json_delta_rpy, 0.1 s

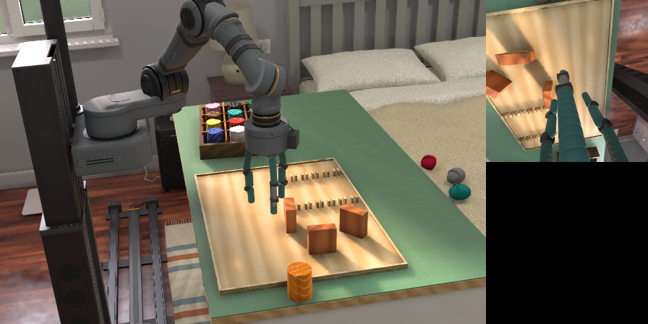R 413 -316 118, -1 2 -100, -84 -55 -1, 70. Base. Camera 158 -1614 861, 14 89 -44, 98 -18 -5

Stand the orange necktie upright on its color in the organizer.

{"arm": {"position": {"x": 1.7, "y": -23.5, "z": -0.3}, "rotation": {"roll": -0.2, "pitch": 0.1, "yaw": -0.9}}}
